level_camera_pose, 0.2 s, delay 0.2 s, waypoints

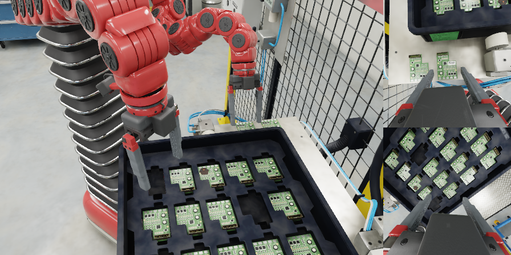R -56 420 389, 9 100 -2, -60 4 -80, 80. L 161 593 739, 7 91 -42, -99 0 -17, 69. Camera 1618, 0 64 77, 100 0 0
R486605347509600498440504420080 L540648435507591458401500483069

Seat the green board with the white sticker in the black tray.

R486605347508600498440503420080 L540650435507591458401500483069
